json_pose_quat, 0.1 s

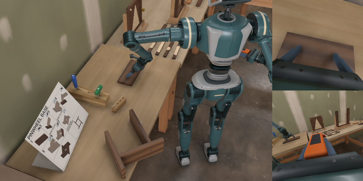R 205 -242 976, 71 71 -1, 71 -71 0, 42. L 262 523 837, 30 53 -79, 87 -49 0, 109. Base. Camera -1334 663 2240, 70 -8 -71, -13 -99 -2
{"right": {"position": [0.205, -0.242, 0.976], "rotation": [0.270, -0.657, -0.271, -0.650], "gripper": 0.042}, "left": {"position": [0.262, 0.523, 0.837], "rotation": [0.163, -0.817, -0.478, -0.278], "gripper": 0.109}, "base": [0.000, 0.000, 0.000]}

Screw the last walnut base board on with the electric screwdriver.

{"right": {"position": [0.205, -0.240, 0.977], "rotation": [0.270, -0.656, -0.272, -0.650], "gripper": 0.032}, "left": {"position": [0.254, 0.518, 0.825], "rotation": [0.155, -0.824, -0.480, -0.258], "gripper": 0.110}}
